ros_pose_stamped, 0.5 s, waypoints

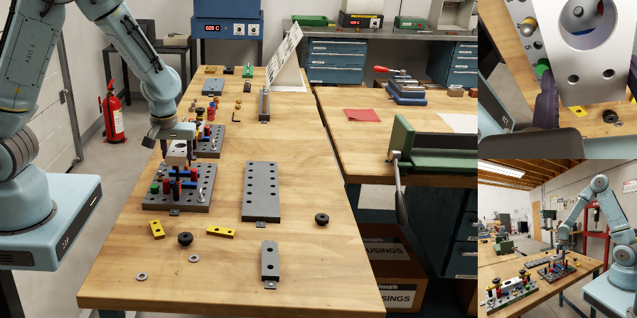R 388 169 109, 0 9 -100, 100 0 0, 54. Base. Camera 617 -812 600, -4 89 -45, 100 5 2
pose: {position: {x: 0.3883, y: 0.1692, z: 0.1091}, orientation: {x: -0.706, y: -0.707, z: -0.035, w: 0.031}}
gripper: {position: 0.0537}
base: {forward: 0.0000, left: 0.0000, turn_left: 0.000}

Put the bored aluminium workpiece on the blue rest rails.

pose: {position: {x: 0.3879, y: 0.1692, z: 0.0791}, orientation: {x: -0.703, y: -0.710, z: -0.039, w: 0.036}}
gripper: {position: 0.0439}
base: {forward: 0.0000, left: -0.0001, turn_left: 0.000}
